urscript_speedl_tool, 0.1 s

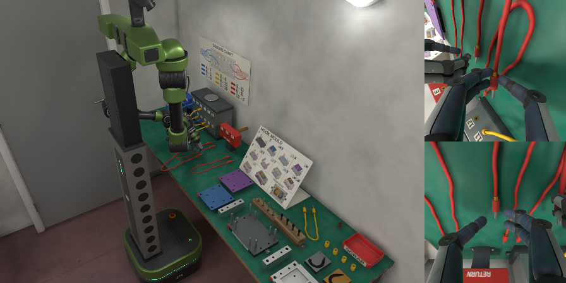R -97 1271 1723, 20 97 16, -64 1 76, 28, tips 0 -23 146, 12 22 147, -12 22 146. L -185 1283 1796, 68 69 -24, -55 70 46, 8, tips 0 12 143, 12 -12 146, -12 -14 146. Base. Camera 2150, 0 57 82, 100 1 0

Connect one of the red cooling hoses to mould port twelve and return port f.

speedl(in_tool([0.004, -0.001, 0.000, -0.01, -0.02, 0.03]), a=5) # right
rq_move(198) # right
set_thumb([0.000, 0.000, 0.000]) # right
set_index([0.000, 0.000, 0.000]) # right
set_middle([0.000, 0.000, 0.000]) # right
speedl(in_tool([0.000, 0.000, 0.000, 0.00, 0.00, 0.00]), a=5) # left
rq_move(255) # left
set_thumb([0.000, 0.000, 0.000]) # left
set_index([0.000, 0.000, 0.000]) # left
set_middle([0.000, 0.000, 0.000]) # left
set_base([0.000, 0.000, 0.00])
